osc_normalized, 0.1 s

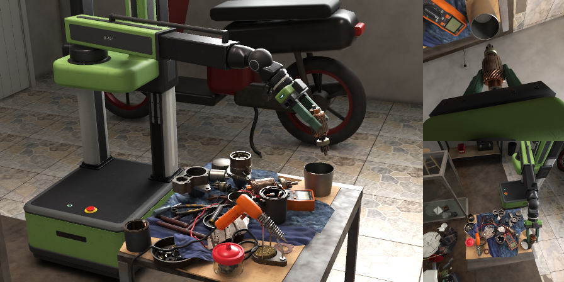R 255 940 774, 8 76 -64, -99 10 0, 50. Camera 1964 1340 1435, -85 -37 -38, -40 92 -2

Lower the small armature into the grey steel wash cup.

[-0.001, -0.002, -0.070, -0.009, 0.001, 0.000, 0.26]
